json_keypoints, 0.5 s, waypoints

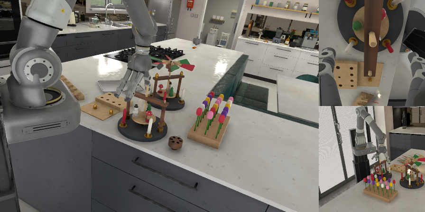R 477 115 178, -1 -3 -100, -88 -48 3, 152, tips 0 -89 177, 30 124 157, 0 90 178, -30 122 159. Base. Camera -23 -698 569, 56 71 -43, 82 -56 14
{"arm": {"points": [478.3, 118.9, 297.5, 552.3, 156.4, 175.3, 401.4, 73.5, 179.8], "thumb": [0.0, -89.4, 177.0], "index": [30.3, 124.3, 157.1], "middle": [0.0, 90.0, 178.3], "ring": [-30.3, 122.1, 159.3]}, "base": [0.0, 0.0, 0.000]}

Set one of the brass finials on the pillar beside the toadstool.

{"arm": {"points": [469.1, 134.0, 317.4, 532.4, 168.9, 195.5, 403.3, 91.0, 199.5], "thumb": [0.0, -77.1, 175.8], "index": [30.3, 124.4, 156.9], "middle": [0.0, 74.6, 177.7], "ring": [-30.3, 125.1, 157.3]}}
